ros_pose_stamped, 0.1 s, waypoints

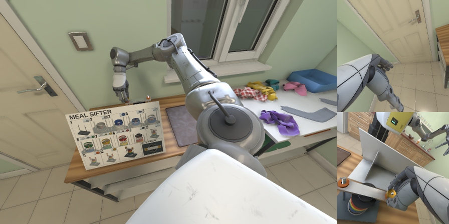R 636 -324 204, -1 -1 -100, -60 80 0, 21, tips 15 29 134, 26 66 136, 7 67 136, -11 45 61. L 490 451 371, 0 0 -100, -100 0 0, 104, tips 9 10 133, 25 -112 135, 6 -113 135, -11 -113 131. Base. Head -51 45. Camera 105 -61 626, 44 -55 -71, -78 -62 0
right_pose: {position: {x: 0.6358, y: -0.3241, z: 0.2044}, orientation: {x: 0.316, y: -0.949, z: 0.002, w: 0.004}}
right_gripper: {position: 0.0212}
right_thumb: {thumb_x: 0.0151, thumb_y: 0.0293, thumb_z: 0.1340}
right_index: {index_x: 0.0260, index_y: 0.0662, index_z: 0.1357}
right_middle: {middle_x: 0.0070, middle_y: 0.0671, middle_z: 0.1365}
right_ring: {ring_x: -0.0107, ring_y: 0.0451, ring_z: 0.0612}
left_pose: {position: {x: 0.4900, y: 0.4507, z: 0.3709}, orientation: {x: 0.707, y: -0.707, z: 0.001, w: 0.002}}
left_gripper: {position: 0.1037}
left_thumb: {thumb_x: 0.0088, thumb_y: 0.0099, thumb_z: 0.1331}
left_index: {index_x: 0.0249, index_y: -0.1125, index_z: 0.1348}
left_middle: {middle_x: 0.0065, middle_y: -0.1126, middle_z: 0.1353}
left_ring: {ring_x: -0.0114, ring_y: -0.1133, ring_z: 0.1313}
base: {forward: 0.0000, left: 0.0000, turn_left: 0.000}
head: {pan: -0.898, tilt: 0.787}

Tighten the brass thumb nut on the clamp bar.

right_pose: {position: {x: 0.6362, y: -0.3292, z: 0.2027}, orientation: {x: -0.109, y: -0.994, z: 0.003, w: 0.000}}
right_gripper: {position: 0.0060}
right_thumb: {thumb_x: 0.0141, thumb_y: 0.0375, thumb_z: 0.1320}
right_index: {index_x: 0.0240, index_y: 0.0585, index_z: 0.1337}
right_middle: {middle_x: 0.0068, middle_y: 0.0565, middle_z: 0.1322}
right_ring: {ring_x: -0.0106, ring_y: 0.0471, ring_z: 0.0602}
left_pose: {position: {x: 0.4904, y: 0.4494, z: 0.3714}, orientation: {x: 0.707, y: -0.707, z: 0.000, w: 0.001}}
base: {forward: 0.0002, left: 0.0003, turn_left: 0.000}
head: {pan: -0.895, tilt: 0.786}
